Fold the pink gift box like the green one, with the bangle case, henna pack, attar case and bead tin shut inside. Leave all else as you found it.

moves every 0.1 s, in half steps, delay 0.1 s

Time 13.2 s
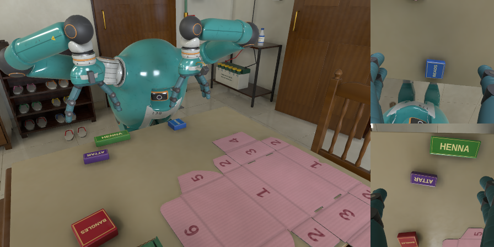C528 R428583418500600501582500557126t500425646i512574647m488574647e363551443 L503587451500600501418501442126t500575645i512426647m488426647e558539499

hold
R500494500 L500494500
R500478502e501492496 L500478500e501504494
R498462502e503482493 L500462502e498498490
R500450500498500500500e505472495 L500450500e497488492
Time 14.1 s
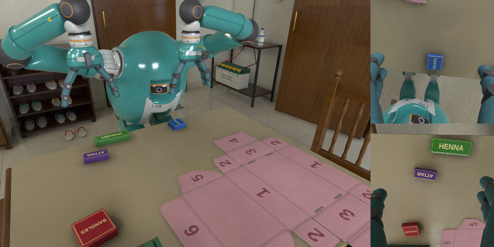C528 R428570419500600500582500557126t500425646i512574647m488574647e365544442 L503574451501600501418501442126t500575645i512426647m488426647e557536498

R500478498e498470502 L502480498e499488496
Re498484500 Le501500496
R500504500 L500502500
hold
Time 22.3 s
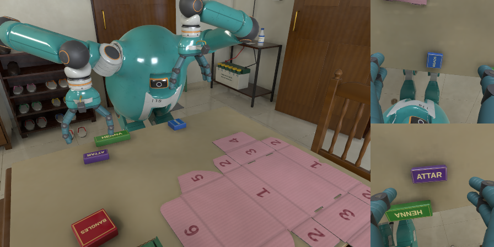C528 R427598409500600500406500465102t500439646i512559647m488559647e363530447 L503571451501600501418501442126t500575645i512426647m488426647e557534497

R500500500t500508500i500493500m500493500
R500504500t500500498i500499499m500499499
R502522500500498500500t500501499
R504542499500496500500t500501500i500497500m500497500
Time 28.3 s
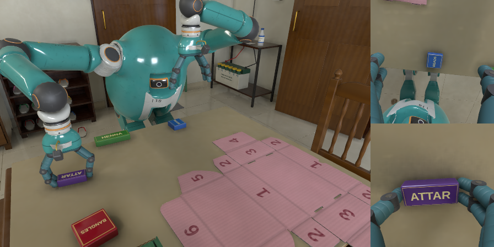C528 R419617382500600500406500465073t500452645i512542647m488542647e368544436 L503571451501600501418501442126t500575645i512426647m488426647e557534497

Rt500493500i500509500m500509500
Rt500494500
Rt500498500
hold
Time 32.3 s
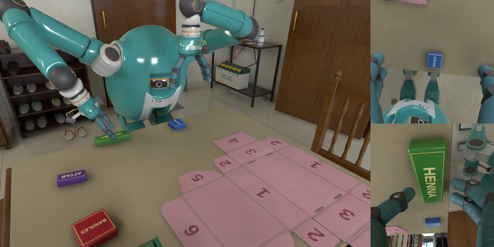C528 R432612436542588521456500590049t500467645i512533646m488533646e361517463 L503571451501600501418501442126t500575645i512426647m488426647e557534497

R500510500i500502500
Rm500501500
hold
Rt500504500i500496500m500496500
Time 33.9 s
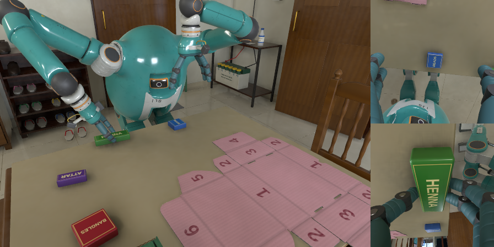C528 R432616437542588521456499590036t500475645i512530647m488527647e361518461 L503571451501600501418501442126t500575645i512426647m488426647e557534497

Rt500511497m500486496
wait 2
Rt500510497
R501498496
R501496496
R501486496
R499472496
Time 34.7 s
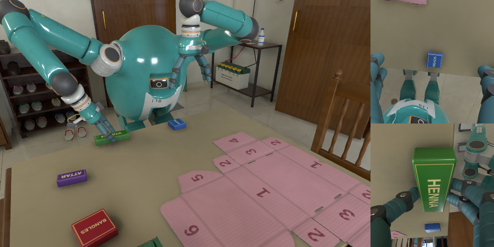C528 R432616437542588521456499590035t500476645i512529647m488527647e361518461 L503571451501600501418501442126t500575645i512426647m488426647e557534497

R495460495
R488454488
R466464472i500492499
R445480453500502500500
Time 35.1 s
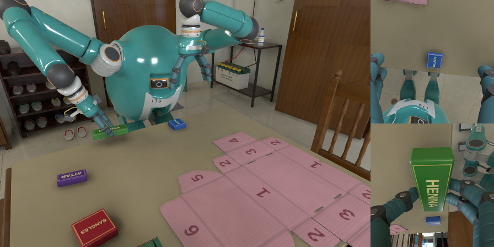C528 R431608435542588521456500590034t500475645i512527646m488526646e360516466 L503571451501600501418501442126t500575645i512426647m488426647e557534497

R430492439
R425500436500502500500e489516496
R444520451500502500500
R466536472
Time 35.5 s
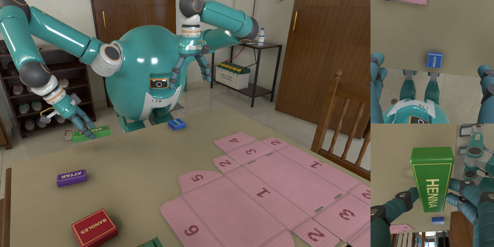C528 R417605423543588520457500590034t500475645i512527647m488526646e359517468 L503571451501600501418501442126t500575645i512426647m488426647e557534497

R486528488
hold
hold
hold
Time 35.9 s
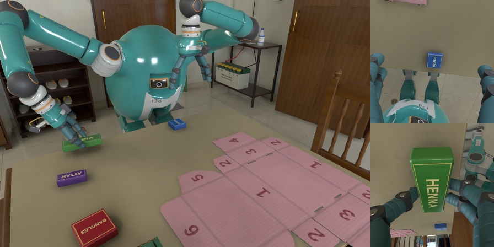C528 R413610420543588520457500591034t500475645i512527647m488526646e358520465 L503571451501600501418501442126t500575645i512426647m488426647e557534497

hold
R502510500
R502520500
R500526500
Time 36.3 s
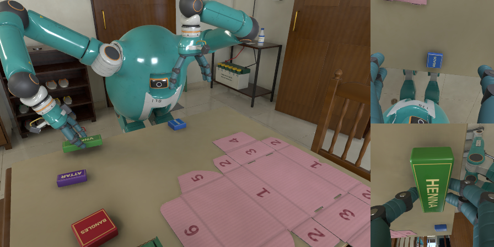C528 R413612420542588520457500591034t500475645i512527647m488526646e358520465 L503571451501600501418501442126t500575645i512426647m488426647e557534497

R500524500
R500514500
hold
hold
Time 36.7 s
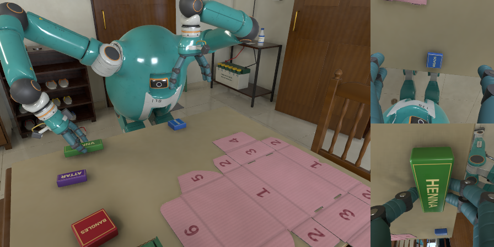C528 R413615420542588520457500591034t500475645i512527647m488526646e358521462 L503571451501600501418501442126t500575645i512426647m488426647e557534497

Rt500506499i500496499m500493499
Rt500501500i500500501m500500501
Rt500499500i500502500m500502500
Rt500498500i500503500m500503500
Rt500497499i500505499m500504499
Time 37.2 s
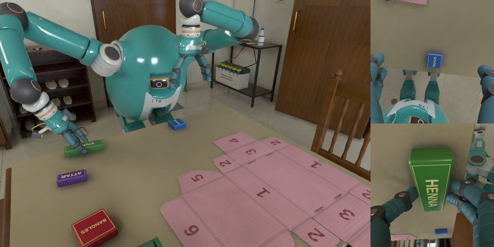C528 R413615420542588520458500591037t500473646i512527647m488527647e359521462 L503571451501600501418501442126t500575645i512426647m488426647e557534497

Rt500493500i500507500m500506500
Ri500507500
hold
hold
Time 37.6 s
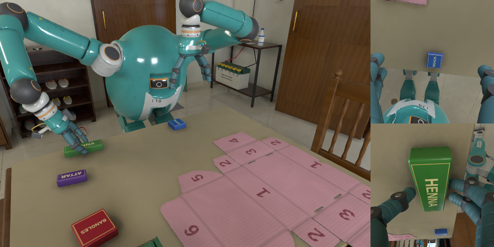C528 R413615420542588520458500591049t500467645i512533646m488532647e359521462 L503571451501600501418501442126t500575645i512426647m488426647e557534497

hold
Ri500500501
hold
R500492500
R500476500
R500458500i500499500
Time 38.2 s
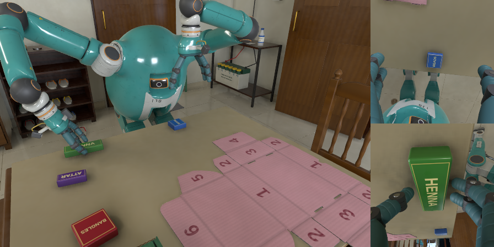C528 R413615420542588520457500591052t500465645i512535647m488533647e358521463 L503571451501600501418501442126t500575645i512426647m488426647e557534497

R500446500
R500454500
R500476500
hold
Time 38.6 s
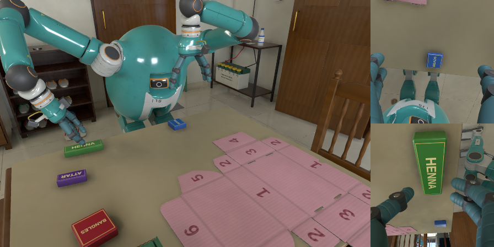C528 R413605420542588520458500591051t500465645i512534647m488534647e358518467 L503571451501600501418501442126t500575645i512426647m488426647e557534497

hold
R543496523492474501500t500496500i500503500m500504500 L523486516500498502500e523478524
R588492547483446505500t500488500i500512500m500513500 L551476534498494502500e548454554
R608490560479436506500t500487500i500513500m500513500 L576488551496492503500e575466576
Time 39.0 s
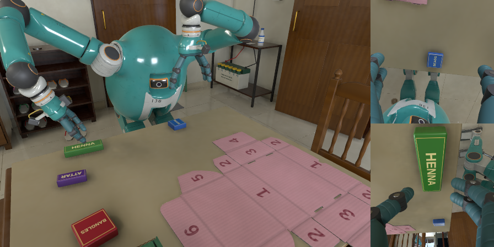C528 R416604421541589521451502587053t500464645i512535647m488534647e359518467 L504570452500600501419501442126t500575645i512426647m488426647e558532499

R606490560479436506500e510532443 L591510563497490505500e588498584
R604492558481434506500 L598522568499488506500e592518591
R604492556481434506500 L597522566499488504500
R597492554481440506500 L590520561499490504500
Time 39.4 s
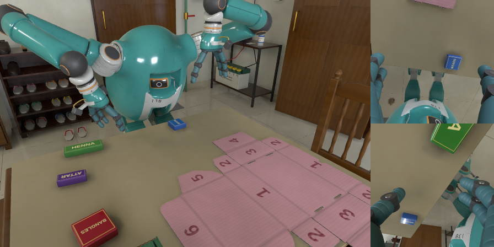C528 R439602434525594523416510553077t500452645i512547647m488546647e361524455 L522570465497600498423496436126t500575645i512426647m488426647e576530517

R588492547482448503500e570620380 L581518556499492504500
R587492545484448503500e605604385 L579518555499492504500
R594492550482444503500e644582395 L584520558499490504500
R599490555481440506500e673566410 L590520561499490504500
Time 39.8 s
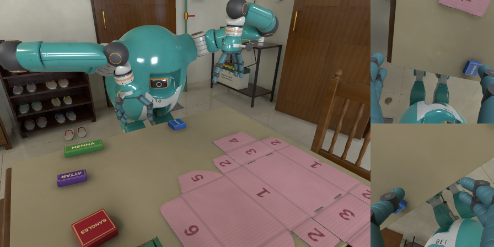C528 R458600445513597518401511513078t500452645i512547647m488547647e376547429 L541574477494600496428493431126t500575645i512426647m488426647e589535537

R602490561481438506500e693550435 L595520564499490504500
R604490560481438506500e699526464 L597520566499490504500
R600492559483438505500e681496492 L598522568499488504500
R582494550485450505500e640476507 L598522570499488504500
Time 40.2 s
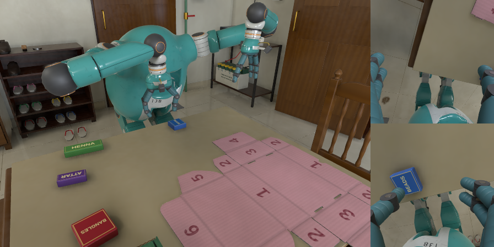C528 R479598457503600507406505467078t500452645i512547647m488547647e416557415 L561578491490599494434489426126t500575645i512426647m488426647e595538561

R543496527492474501500e569480508 L598522568497490505500
R510500508498492498500e515490503 L595522566496490503500
L593520566498488502500
L581518556498490502500
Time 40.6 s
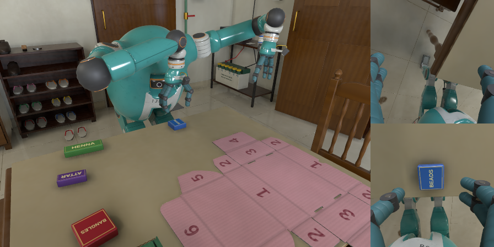C528 R490598463500600500416499446078t500452645i512547647m488547647e434554416 L582583505487599491441485421126t500575645i512426647m488426647e592539584

L546512532
hold
R500500498
hold
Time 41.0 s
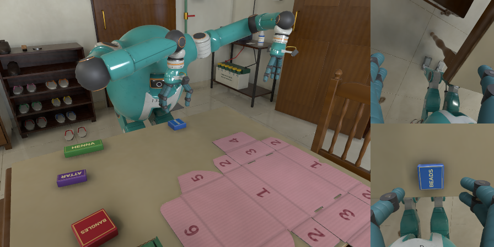C528 R490598463500600500416500446078t500452645i512547647m488547647e434554416 L593586513486598490445483418126t500575645i512426647m488426647e589538592

hold
R500522502t500503500i500499500m500498500
R499546504500502500500m500499500
R499554504t500507500i500496500m500496500
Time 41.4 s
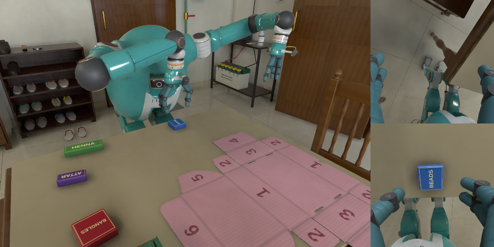C528 R490599463500600500416500446078t500452645i512547647m488547647e434555416 L592586513486599490444484418126t500575645i512426647m488426647e589538592

R501548504502502500500t500499500i500500499m500499500
R499542504t500505500i500495500m500495500
R498538502t500499500i500499500m500499500
R500536500i500499500
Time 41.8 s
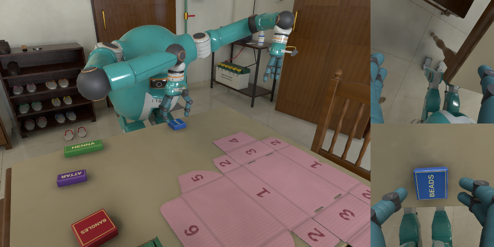C528 R490610464500600501415500447071t500456646i512545647m488544647e433561416 L592586513486599490444484418126t500575645i512426647m488426647e589538592

R500532500
R500520500
hold
hold
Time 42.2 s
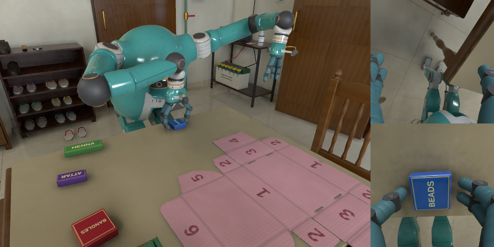C528 R490616464500600500415500447071t500456645i512544647m488543647e433565416 L592586513486599490444484418126t500575645i512426647m488426647e589538592

hold
Rt500505500i500495500m500495500
hold
Rt500505500i500495500m500495500
Rt500505500i500495500m500495500
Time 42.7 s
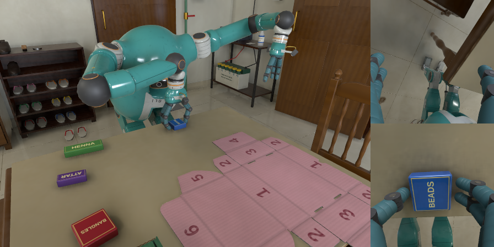C528 R490616464500600500415500447063t500460646i512540647m488539647e433565416 L592586513486599490444484418126t500575645i512426647m488426647e589538592

Rt500505500i500495500m500495500
Rt500505500i500495500m500495500
Rt500505500i500495500m500495500
Rt500501500i500495500m500495500
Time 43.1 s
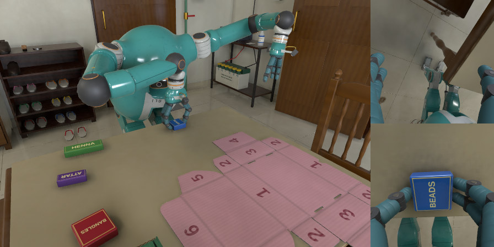C528 R490616464500600500415500447053t500465646i512535647m488534647e433565416 L592586513486599490444484418126t500575645i512426647m488426647e589538592

Rt500502499i500498499m500498499
Rt500508498i500495499m500495499
Rt500514497i500492498m500492498
Rt500515497i500491498m500490498
Ri500490498m500489498
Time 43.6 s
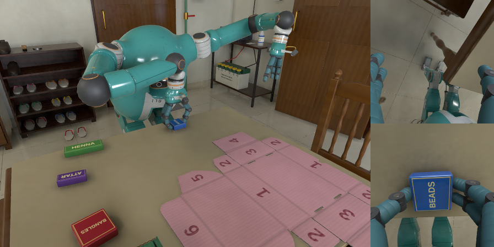C528 R490616464500600500415500447050t500466645i512533646m488533647e433565416 L592586513486599490444484418126t500575645i512426647m488426647e589538592

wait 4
R500498500
R500484500
R500460498
R494450487
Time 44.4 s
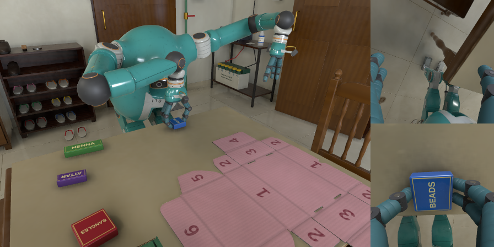C528 R490614464500600501415500447050t500466645i512533646m488533647e433565416 L592586513486599490444484418126t500575645i512426647m488426647e589538592

R482456467
R467472439
R452488413
R445496398e389480506
